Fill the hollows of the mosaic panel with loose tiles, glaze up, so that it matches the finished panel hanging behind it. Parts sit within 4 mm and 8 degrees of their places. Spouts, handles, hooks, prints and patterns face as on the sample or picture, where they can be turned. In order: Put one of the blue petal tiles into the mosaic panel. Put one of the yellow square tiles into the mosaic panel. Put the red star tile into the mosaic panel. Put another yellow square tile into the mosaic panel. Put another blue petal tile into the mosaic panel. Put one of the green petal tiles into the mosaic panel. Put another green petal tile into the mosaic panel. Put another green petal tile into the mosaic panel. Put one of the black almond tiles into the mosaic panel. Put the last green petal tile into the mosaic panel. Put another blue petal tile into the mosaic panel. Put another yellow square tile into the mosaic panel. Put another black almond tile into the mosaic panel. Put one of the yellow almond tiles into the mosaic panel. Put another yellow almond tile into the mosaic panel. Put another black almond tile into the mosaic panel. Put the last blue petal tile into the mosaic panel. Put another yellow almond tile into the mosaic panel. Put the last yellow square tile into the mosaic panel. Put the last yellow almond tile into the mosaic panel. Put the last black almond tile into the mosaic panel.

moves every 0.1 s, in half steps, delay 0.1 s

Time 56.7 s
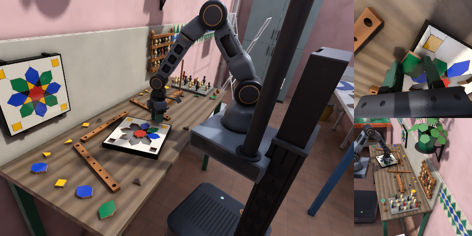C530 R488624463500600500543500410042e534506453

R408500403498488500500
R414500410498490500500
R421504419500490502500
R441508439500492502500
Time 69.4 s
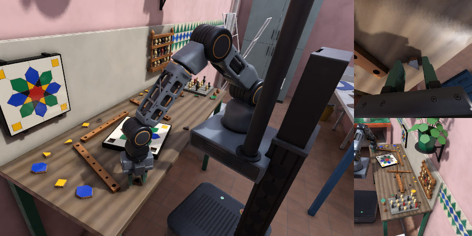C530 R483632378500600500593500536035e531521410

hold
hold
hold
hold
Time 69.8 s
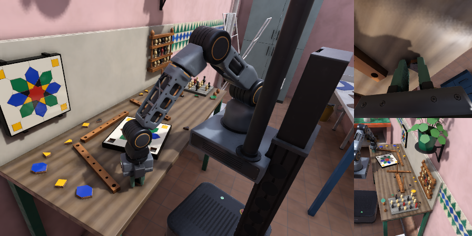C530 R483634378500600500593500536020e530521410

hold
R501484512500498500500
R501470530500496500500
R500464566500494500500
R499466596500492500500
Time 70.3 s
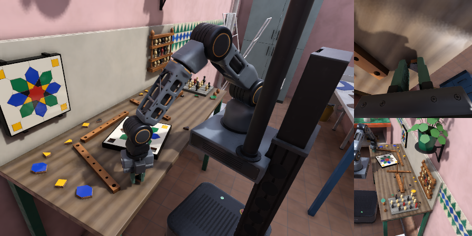C530 R483630381500600500593500537020e531519412

R501472619500490500500
R503480629502488500500
R502490633502488500500
R502498635502488500500
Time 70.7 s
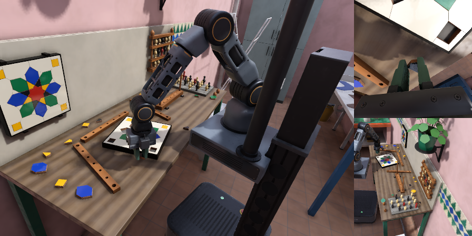C530 R483624408500600499589501545020e533508429

R503502629502490500500
R502502617502490498500
R500508586502492498500
R501514556502494500500
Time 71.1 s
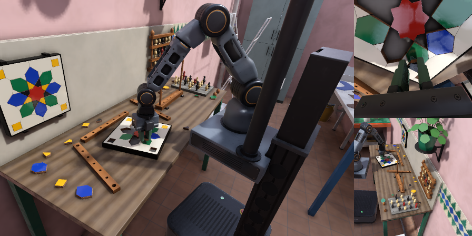C530 R483624434500600499586500552020e533507441

R502510526
hold
R500500500
hold
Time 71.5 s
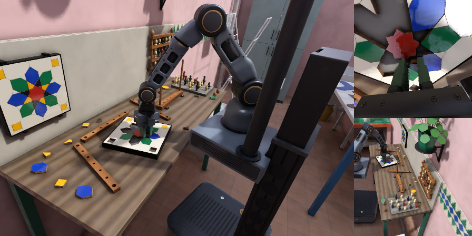C530 R483626439500600500584500554020e532507442

hold
R498504500
R498510500
R500514500500502500500
R500512500
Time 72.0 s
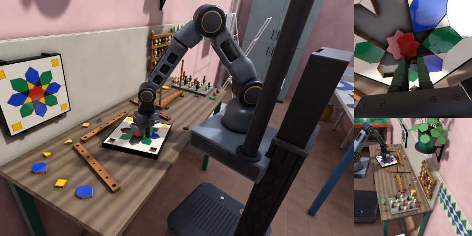C530 R483627439500600500584500553020e531508442

R500510500
R500506500
hold
hold
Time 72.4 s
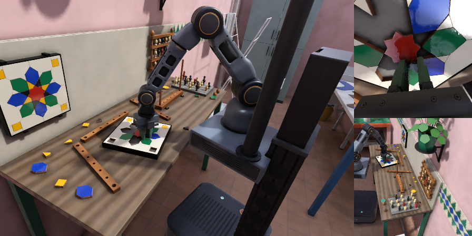C530 R483629439500600500585500553020e530509442

R500500500500500500510
R500500500500500500508
hold
hold
hold
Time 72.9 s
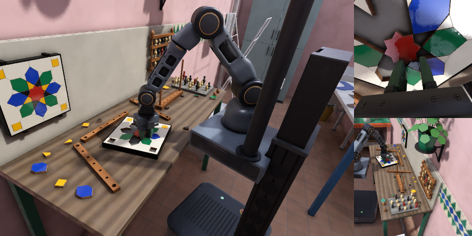C530 R483629439500600500585500553030e530509442

hold
hold
hold
R507488509
R516474524500502500532
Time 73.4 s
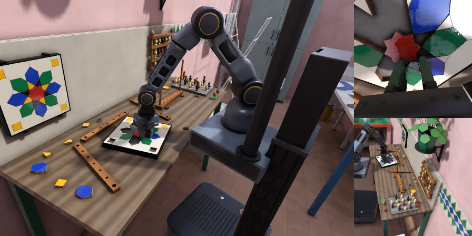C530 R483629439500600500585500553028e530509442

R536470549500504500500
R554474573500508500500
R566476588500510500500
R572478597500510500500
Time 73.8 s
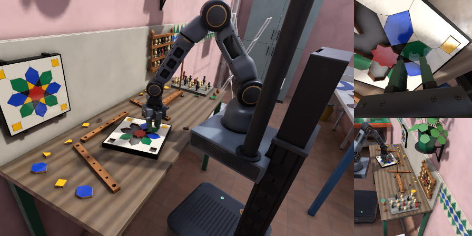C530 R492623451499600500587501549028e537503447

R575484601500510498500
R577488603500510498500
R577494603502510498500
R577498603502510498500
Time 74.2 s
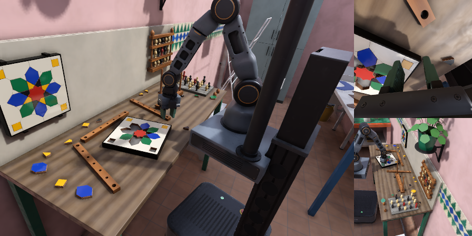C530 R510620475500600499591501542048e550497460

R577500603502510500500
R577502603502512500500
R577500603502512498500
R579500603500510498500
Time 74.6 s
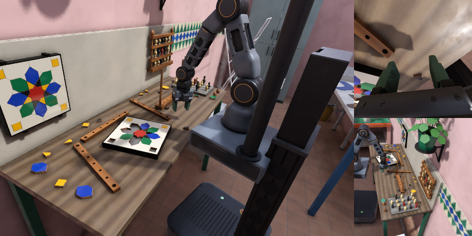C530 R524620494499600500594501535060e555496467

R579500605500510498500
R579500605502510498500
R577500603502510498500
R577500603502510498500
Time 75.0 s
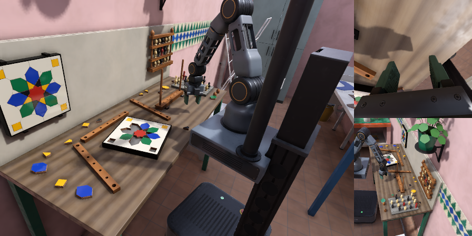C530 R540620516499600499596501528060e563497477

R577502603502512498500
R579502603500512498500
R579502603500510498500
R577502603502510498500
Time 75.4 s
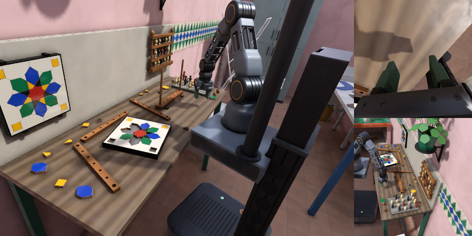C530 R558620541500600499598500519060e571503491

R577502601502510498500
R577504601500510500500
R574506597500510500500
R565506586500510498500
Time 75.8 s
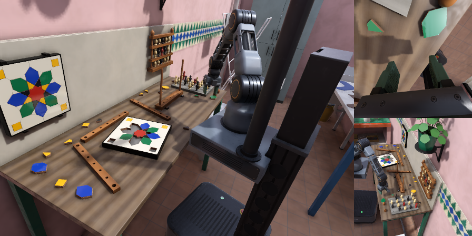C530 R574621562499600499599501511060e579512502

R548504565502506498500
R532502543502504500500
R514500521
hold
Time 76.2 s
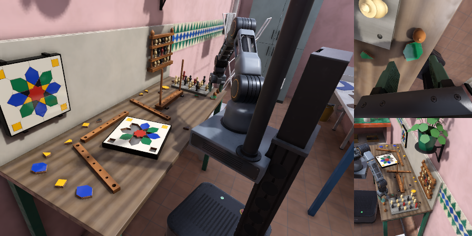C530 R581621572500600500600500508060e582517507

hold
R500500500
R500502500500504500500
R500512500500522500500
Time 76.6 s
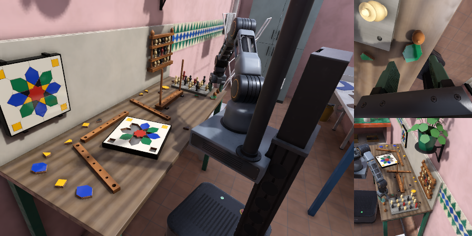C530 R581621572500600500600500507060e582517507

R498522500500544500500
R498530500500562500500
R498534500500570500500
R500532500500566500500
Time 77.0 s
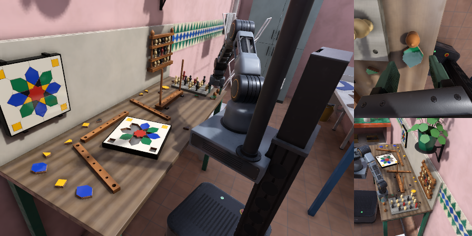C530 R581627572500600500594500465060e582521510

R500528500500554500500
R500524498500532500500
R498520500500512500460
R500514500500502500460
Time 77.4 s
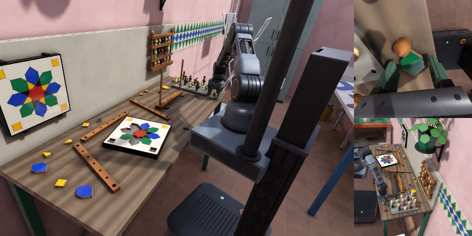C530 R581632572500600500582500442060e582523512

R500508500500498500460
hold
R500500500500500500460
R500500500500500500460
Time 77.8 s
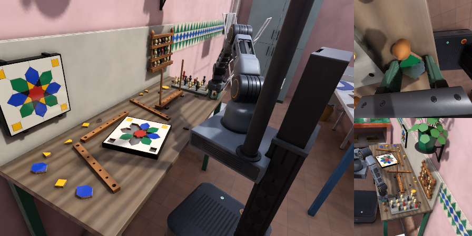C530 R581634572500600500582500442043e582524512

R500500500500500500490
R500500500500500500490
R500500500500500500490
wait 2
R495486490
R492470481
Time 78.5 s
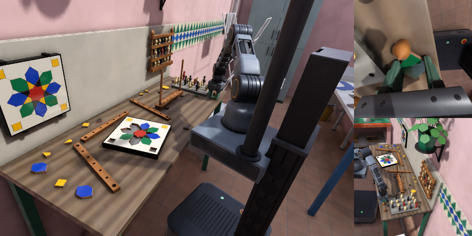C530 R581633571500600500582500442042e582523512

R490448481
R486436481500496500500
R467448467500490500500
R445470447500484500500
